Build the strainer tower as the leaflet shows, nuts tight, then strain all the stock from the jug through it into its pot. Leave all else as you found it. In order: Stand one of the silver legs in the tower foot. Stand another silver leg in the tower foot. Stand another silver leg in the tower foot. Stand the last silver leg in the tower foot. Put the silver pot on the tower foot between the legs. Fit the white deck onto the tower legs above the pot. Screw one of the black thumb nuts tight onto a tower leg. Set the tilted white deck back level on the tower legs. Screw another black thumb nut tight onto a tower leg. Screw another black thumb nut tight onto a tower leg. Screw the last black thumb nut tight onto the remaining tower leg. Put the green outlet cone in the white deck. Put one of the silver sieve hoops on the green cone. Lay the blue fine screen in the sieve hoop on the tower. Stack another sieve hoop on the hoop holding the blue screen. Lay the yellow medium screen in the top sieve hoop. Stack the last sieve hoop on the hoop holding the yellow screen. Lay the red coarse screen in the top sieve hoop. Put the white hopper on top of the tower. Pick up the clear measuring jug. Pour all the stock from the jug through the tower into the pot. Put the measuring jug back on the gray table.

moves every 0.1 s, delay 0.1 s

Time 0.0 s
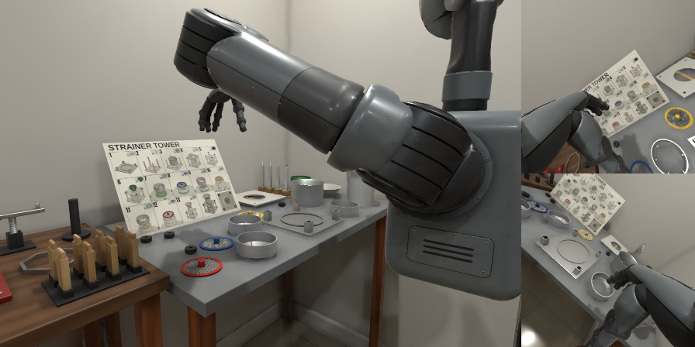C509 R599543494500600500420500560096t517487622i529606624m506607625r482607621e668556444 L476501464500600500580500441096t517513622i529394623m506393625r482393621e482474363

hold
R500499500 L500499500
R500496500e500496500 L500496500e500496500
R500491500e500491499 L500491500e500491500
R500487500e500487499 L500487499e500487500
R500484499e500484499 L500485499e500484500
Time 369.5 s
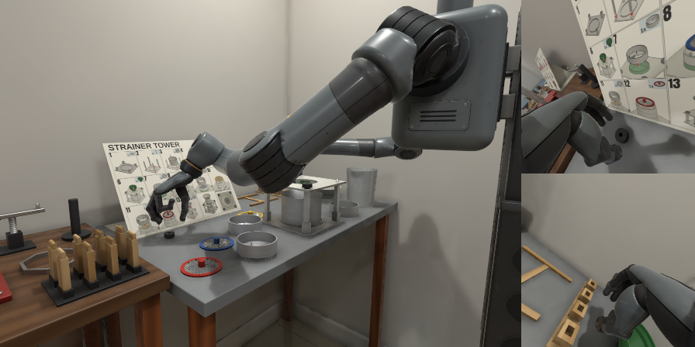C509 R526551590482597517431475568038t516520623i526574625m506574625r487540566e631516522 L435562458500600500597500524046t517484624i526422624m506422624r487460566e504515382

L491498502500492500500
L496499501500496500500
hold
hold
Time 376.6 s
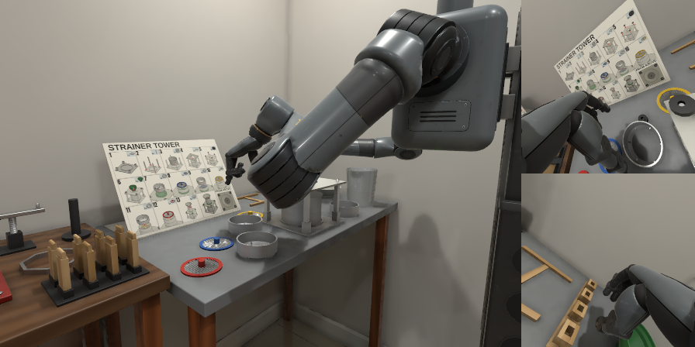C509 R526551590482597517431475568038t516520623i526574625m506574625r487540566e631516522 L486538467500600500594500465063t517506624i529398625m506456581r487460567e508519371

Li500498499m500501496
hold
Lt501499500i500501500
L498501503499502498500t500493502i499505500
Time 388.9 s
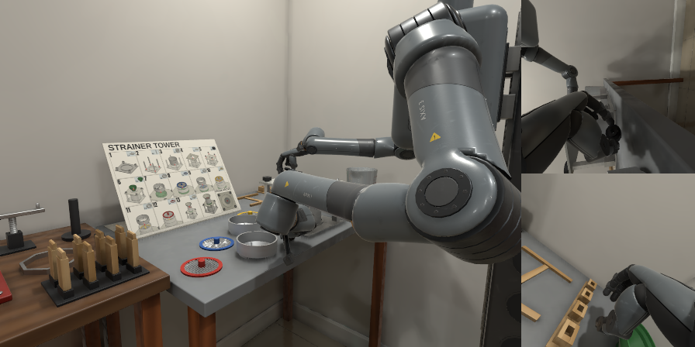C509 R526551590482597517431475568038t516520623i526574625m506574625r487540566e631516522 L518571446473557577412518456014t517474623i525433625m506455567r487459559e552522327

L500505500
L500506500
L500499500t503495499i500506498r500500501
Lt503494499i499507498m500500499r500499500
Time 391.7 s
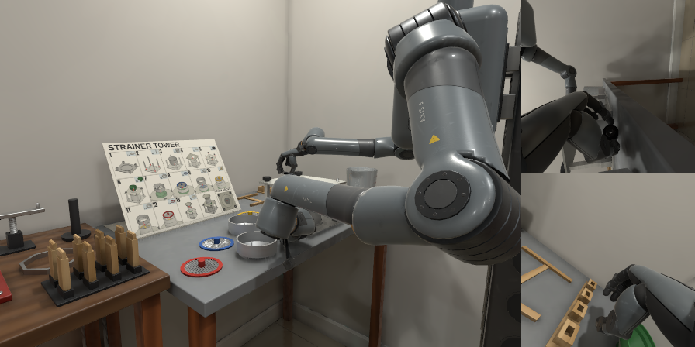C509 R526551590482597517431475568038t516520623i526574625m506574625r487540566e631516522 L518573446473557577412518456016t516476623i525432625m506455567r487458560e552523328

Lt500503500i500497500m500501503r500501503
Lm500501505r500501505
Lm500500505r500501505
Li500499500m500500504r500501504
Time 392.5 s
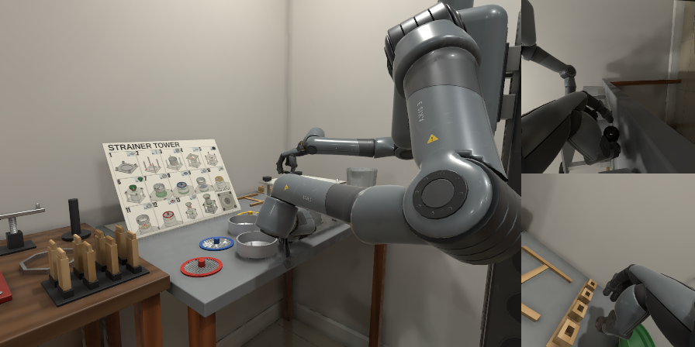C509 R526551590482597517431475568038t516520623i526574625m506574625r487540566e631516522 L518573446474560576412518455021t516479623i526428625m506456574r487460566e551523328

L498498502486500495500
L498498502485500494500
L499498502485501494500
L499498502485500494500
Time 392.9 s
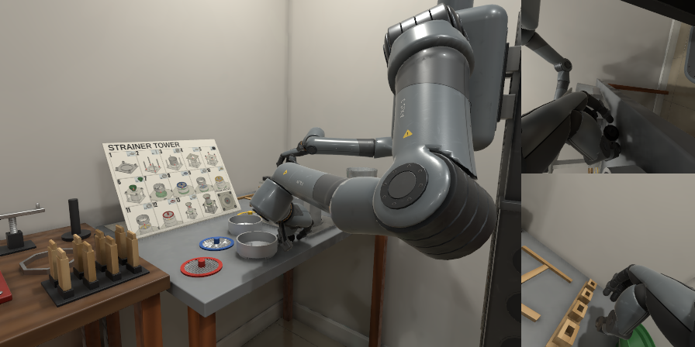C509 R526551590482597517431475568038t516520623i526574625m506574625r487540566e631516522 L517573447479575563414516452021t516479623i526428625m506456575r487460567e542522330

L498499501485500495500
L498499502485500495500
L497499502485500494500
L498499502485500494500
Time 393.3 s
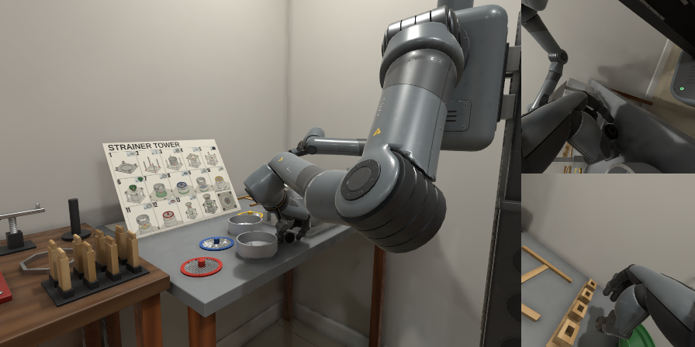C509 R526551590482597518431475568038t516520623i526574625m506574625r487540566e631516522 L517573448487590542415512449021t516479623i526428625m506456575r487460567e531522337

L498499503485500495500
L498499503485500495500
L498499503485500494500
L498499503485500494500
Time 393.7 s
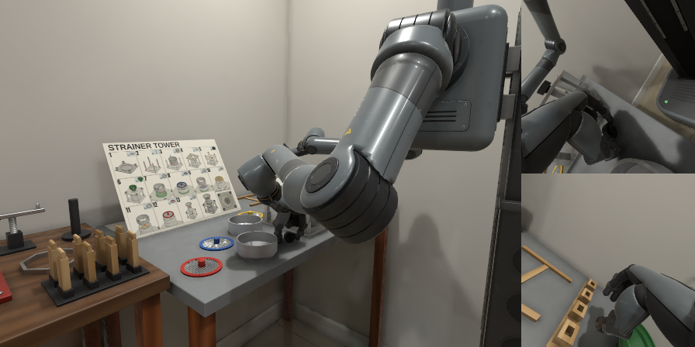C509 R526551590482597518431475568038t516520623i526574625m506574625r487540566e631516522 L517573448496598521416508447021t516479623i526428625m506456575r487460567e522522346

L498500503485500494500
L498500503486500494500
L498500503486500494500
L498500502485500495500
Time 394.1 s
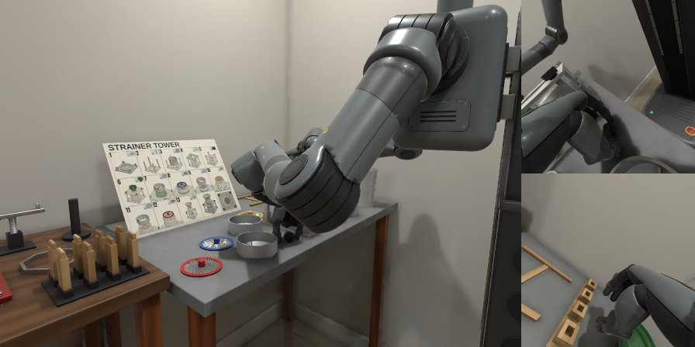C509 R526551590482597518431475568038t516520623i526574625m506574625r487540566e631516522 L516573449504600502416505445021t516479623i526428625m506456575r487460567e517522353

L498500503485500495500
L498501503486500494500
L498501503486500494500
L498501502485500495500
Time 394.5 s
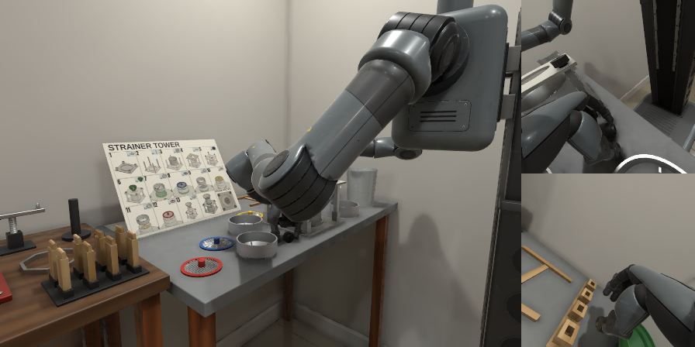C509 R526551590482597517431475568038t516520623i526574625m506574625r487540566e631516522 L516573449514596477416500445021t516479623i526428625m506456575r487460567e511522367

L498501502486499495500
L499502503487499495500
L499502502488500495500
L499501501491500496500
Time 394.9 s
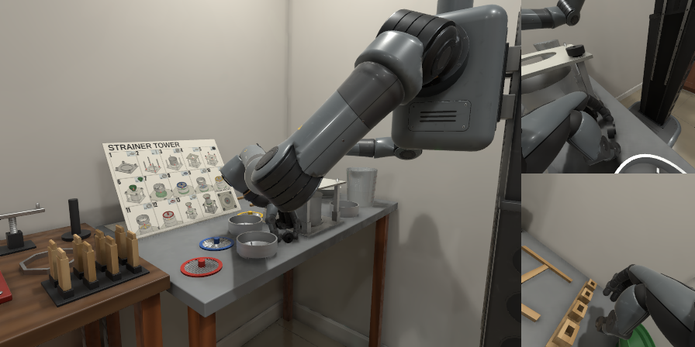C509 R526551590482597518431475568038t516520623i526574625m506574625r487540566e631516522 L516574450521589460417495445021t516479623i526428625m506456575r487460567e509521375

L499500501495500498500
hold
hold
hold
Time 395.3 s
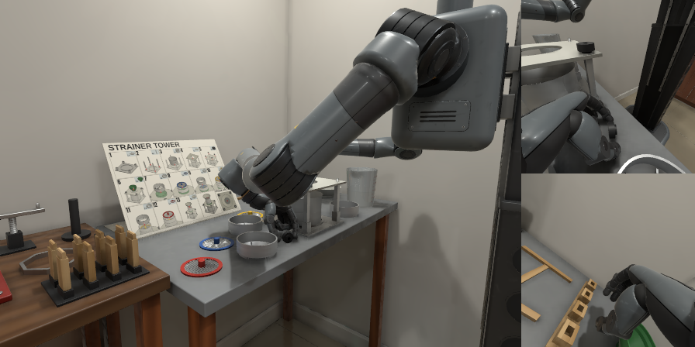C509 R526551590482597517431475568038t516520623i526574625m506574625r487540566e631516522 L516574450525584452416494446021t516479623i526428625m506456575r487460567e508521379

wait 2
L501500501t500495500i499505500
L502500502
L502500502i499505500
Lt500496500i499505500
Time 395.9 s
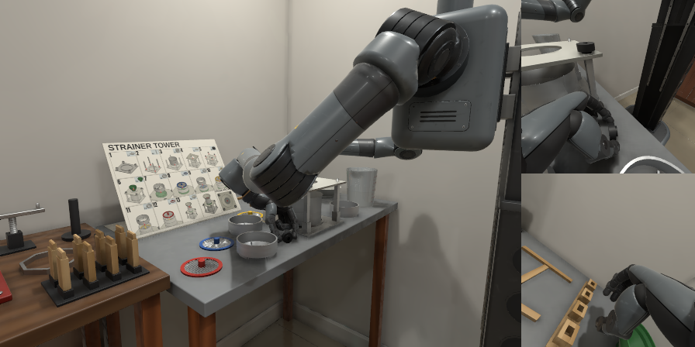C509 R526551590482597517431475568038t516520623i526574625m506574625r487540566e631516522 L516574450525584452416494446015t516476623i525432625m506456575r487460567e508521380

Lt501499500i500503500
Lt501497499i500504499
Lt501493498i499507497m500500497r500500498
Lt501489498i499510497r500500497
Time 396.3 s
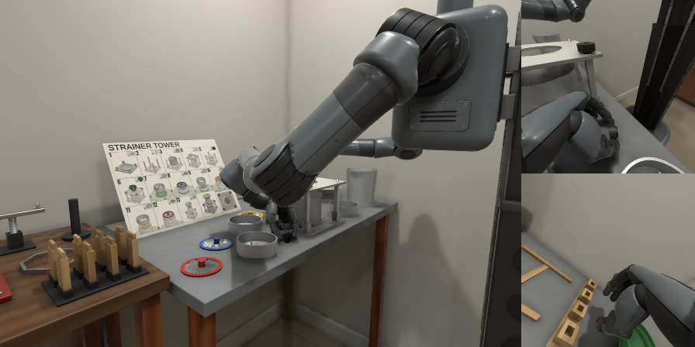C509 R526551590482597517431475568038t516520623i526574625m506574625r487540566e631516522 L517574451525584452416494446014t517475623i525434625m506456574r487460567e508521380

Lt501490498m500500497
Lt501490498m500500497r500500497
Lm500500497r500500497
Lm500500497r500500497
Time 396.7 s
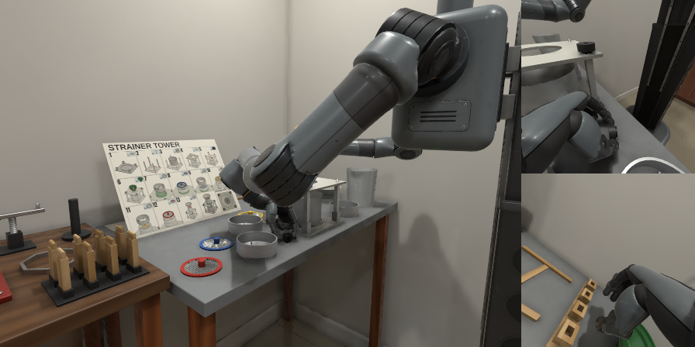C509 R526551590482597517431475568038t516520623i526574625m506574625r487540566e631516522 L517574451525584452416494446012t516474623i525434625m506456570r487460563e508521380

hold
Lm500500497r500500497
hold
L500496500501500501500
L500493499502500501500t503491498m500500497r500499498
L501494498506500502500
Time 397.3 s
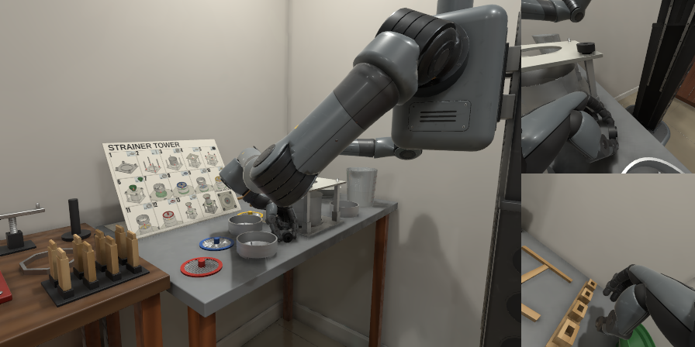C509 R526551590482597517431475568038t516520623i526574625m506574625r487540566e631516522 L517574451524584452416493446012t515474623i525434625m506456566r487460559e508521379

L501496498510500504500
L501496498513500505500m500499499r500498499
L502496497514500506500
L502497497515500506500
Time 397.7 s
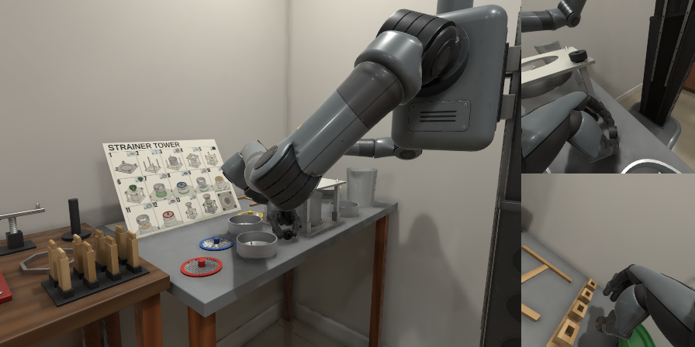C509 R526551590482597517431475568038t516520623i526574625m506574625r487540566e631516522 L517571450519591464417496445013t516474623i525434625m506456563r487459557e509521372

L501498497515500506500
L501498497515500506500
L502499497515500505500
L502500496515500505500
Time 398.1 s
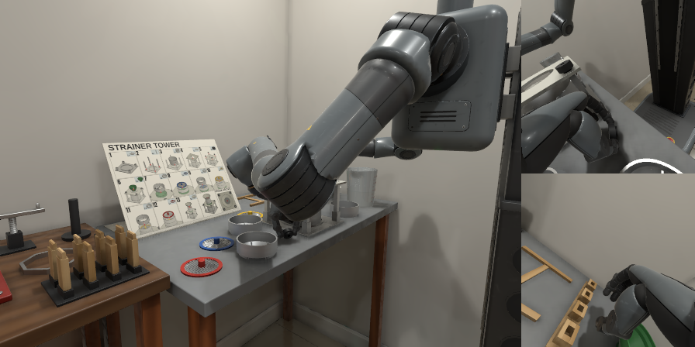C509 R526551590482597517431475568038t516520623i526574625m506574625r487540566e631516522 L517570450510599486417500444013t516474623i525434625m506455563r486457556e512521361

L503500496515501506500
L502499497515500506500
L502500497514500505500
L502501497515500506500
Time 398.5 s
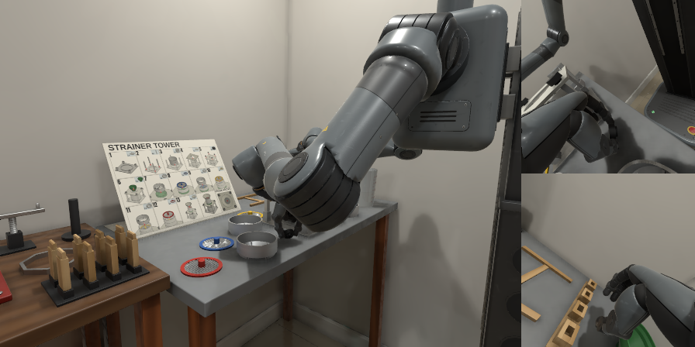C509 R526551590482597517431475568038t516520623i526574625m506574625r487540566e631516522 L517570449501600509416506445013t516474623i525434625m506455563r486457556e518522350

L502501497515500506500e521501478
L502501496515500506500
L502501497515500505500
L502502497515500505500
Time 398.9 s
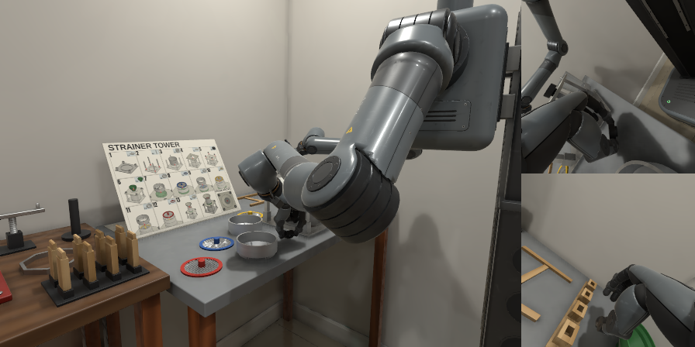C509 R526551590482597517431475568038t516520623i526574625m506574625r487540566e631516522 L517570448492595531416510447013t516474623i525434625m506455563r486457556e527522340

L502502497515500506500
L503502498516500506500
L503503498515500505500
L502504497515500506500
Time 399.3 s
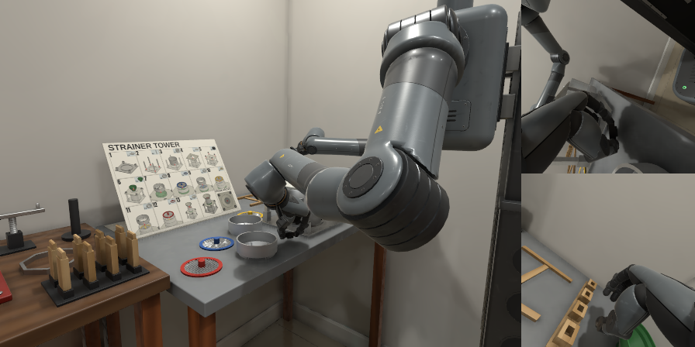C509 R526551590482597517431475568038t516520623i526574625m506574625r487540566e631516522 L517570448484584551415514450013t516474623i525434625m506455563r486457556e536521332

L501504497515500506500
L501504498515500506500
L501505498515500505500
L501504499512500504500
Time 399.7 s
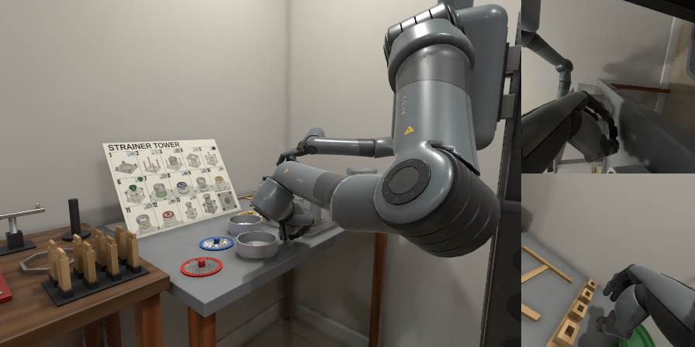C509 R526551590482597517431475568038t516520623i526574625m506574625r487540566e631516522 L517572447476569568413517453013t516474623i525434625m506455563r486457556e545520328

L501503499509500504500
L501504499505500503500
L500505500502500501500
L500504500
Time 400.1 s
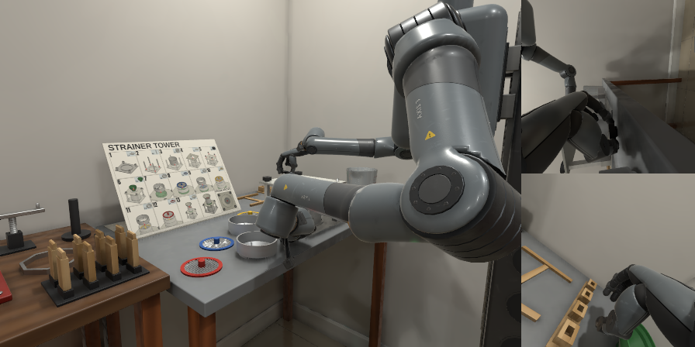C509 R526551590482597517431475568038t516520623i526574625m506574625r487540566e631516522 L518573446472558577412518455013t516474623i525434625m506455563r486457556e551522327

hold
hold
hold
hold
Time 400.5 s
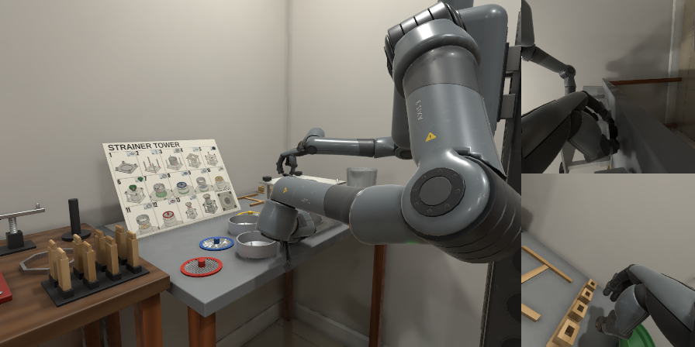C509 R526551590482597517431475568038t516520623i526574625m506574625r487540566e631516522 L518574446472557577412518455013t516474623i525434625m506455563r486457556e551522328

Lt501495499i500505499
Lt500499500i500500501
Lt500501500i500499500
Lt500502500i500498500
Lt500502500i500498499
Lt500503500i500497500
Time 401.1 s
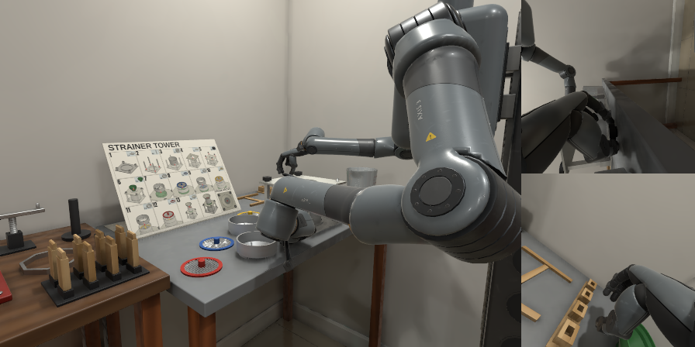C509 R526551590482597517431475568038t516520623i526574625m506574625r487540566e631516522 L518574446472557577412518455015t516475623i525433625m506455563r486457556e551522328

Lt501505500i501495500m500501504r500501504
Lt501506500m500500506r500501505
Lt502506500m500499507r500501505
Lt502505501m500500506r500501505
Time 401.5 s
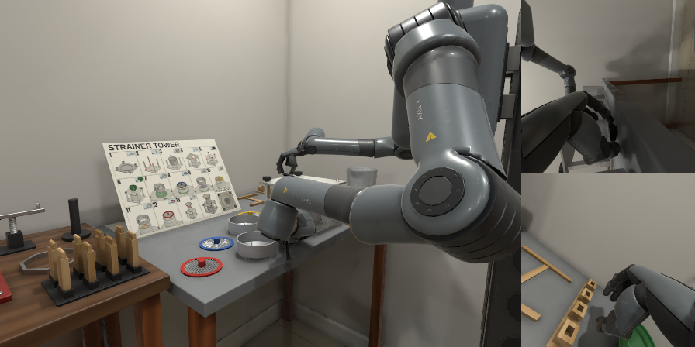C509 R526551590482597517431475568038t516520623i526574625m506574625r487540566e631516522 L518574446472557577412518455020t515478623i526428625m506456566r487458560e551522328

L500495499t503505501m500500505r500501505
L500484497m500501504r500501504
L501474496t501500500
L502468495t499497500
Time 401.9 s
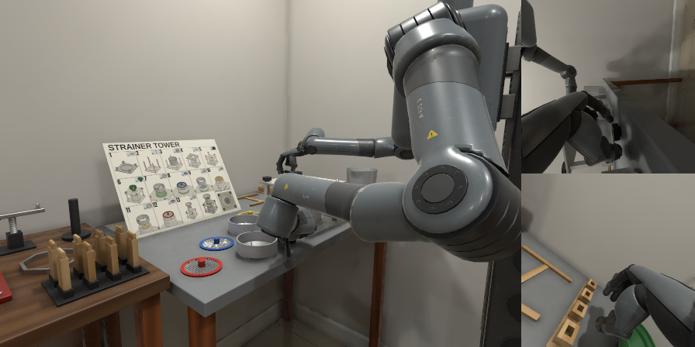C509 R526551590482597517431475568038t516520623i526574625m506574625r487540566e631516522 L518571446472557577412518455026t518484624i526427625m506456573r487459565e551521326

L502469495
L502472497
L501481498
L500492499
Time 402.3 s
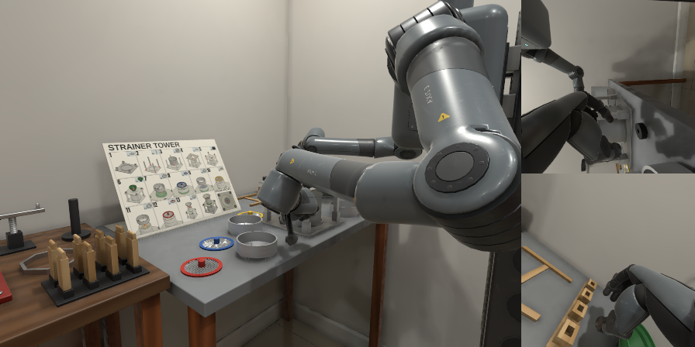C509 R526551590482597517431475568038t516520623i526574625m506574625r487540566e631516522 L519557444472557577412518455023t517481624i526427625m506456574r487460566e551515321

hold
hold
L500500500
Lt500503500i500495501m500500504
Lt500513501i501485502m500495523
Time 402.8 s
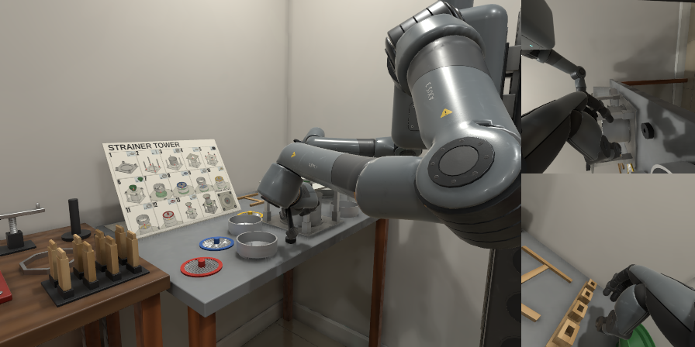C509 R526551590482597517431475568038t516520623i526574625m506574625r487540566e631516522 L519556444472557577412518455023t517481624i526427625m506456574r487460566e551515321

Lt500524500i502474500m500471543
Lt500528498i503474498m500448543
Lt500521497m500447526
Li501492498m500462508
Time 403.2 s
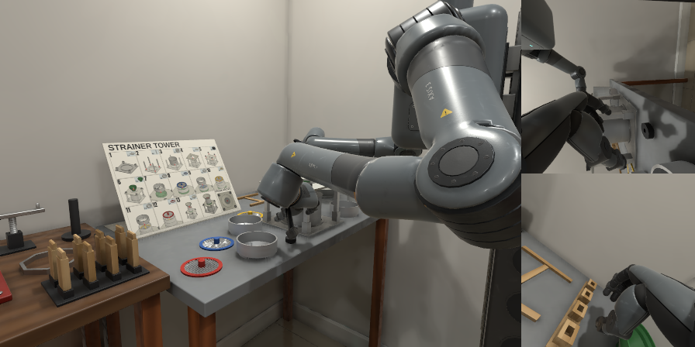C509 R526551590482597517431475568038t516520623i526574625m506574625r487540566e631516522 L519556444472557577412518455080t517506624i529399625m506420622r487460566e551515321

Li500497499m500482500
hold
L500500500499501500500t500498501i500502501m500502500
L499500500496502499500t500492502i499506501m500510500
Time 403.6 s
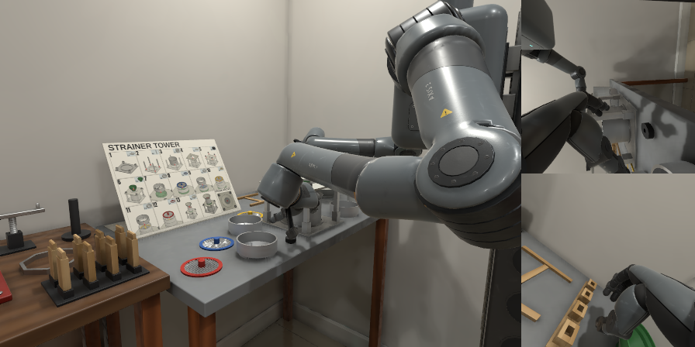C509 R526551590482597517431475568038t516520623i526574625m506574625r487540566e631516522 L519556444472557577412518455096t517513622i529395624m506394625r487460566e551515321

L498500500493503497500t500489502i499511501m500512500
L498501501490505496500t500487501i499512500m500511500
L497502501486507496500i499510499m500512500
L496503501484507497500t500494500i499510500m500512500
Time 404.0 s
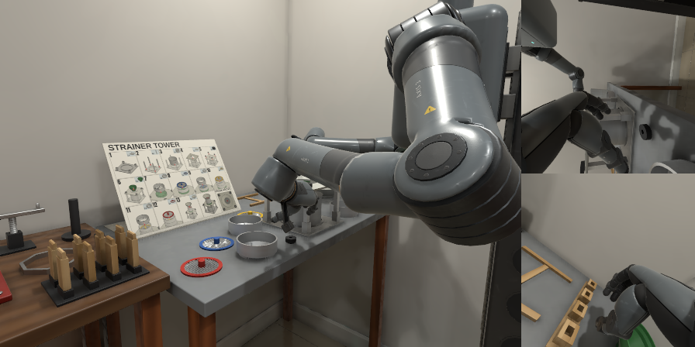C509 R526551590482597518431475568038t516520623i526574625m506574625r487540566e631516522 L518556444480567571410517459078t517502624i528408625m506407625r487460566e540514324

L497504501484507497500i499512500m500512500
L497504502484507497500t500497498i499505500m500505500
L497503502483507497500t500492499i500504500m500505500
L497503502483507497500t500489500i500503500
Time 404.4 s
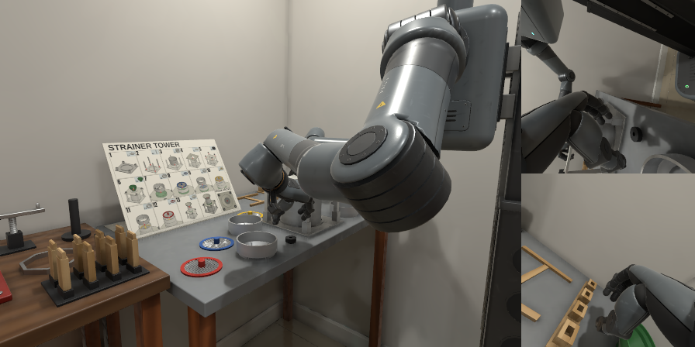C509 R526551590482597518431475568038t516520623i526574625m506574625r487540566e631516522 L518558444489581557407513465061t517496624i527419625m506419625r487460566e529513329

L497503503484507498500t500499500i500502500m500502500
L498503504484508498500t500496500i500505499m500504499r500500499
L498503504483508499500t500497500i500501500m500501500r500500501
L498504504483507500500t500497500i500501500m500501500
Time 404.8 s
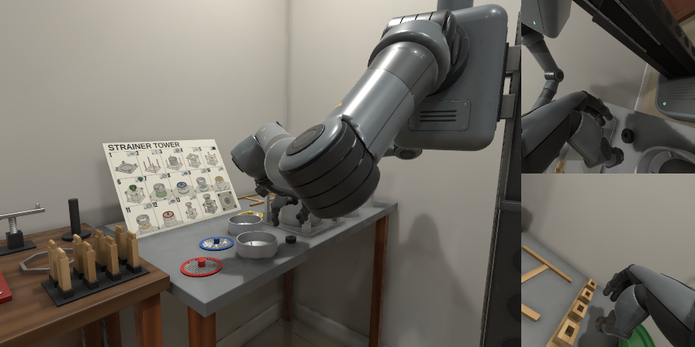C509 R526551590482597518431475568038t516520623i526574625m506574625r487540566e631516522 L517560445498593536404508473052t517490624i526422625m506422625r487460566e517513340

L499503505484507500500t500493500i500503500m500502500r500500499
L499502505485507500500t500499500i500501500m500499500r500500501
L500501505486506501500t500499500i500499500r500500501
L501500504489504501500r500500501
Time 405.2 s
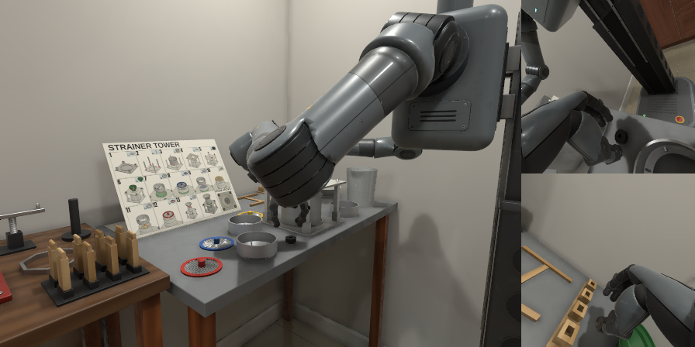C509 R526551590482597518431475568038t516520623i526574625m506574625r487540566e631516522 L517562447501600509401503483044t517484624i526424625m506423624r487460567e507513357

L501499503493503501500
L501499501497502500500
hold
L500500500500500500500
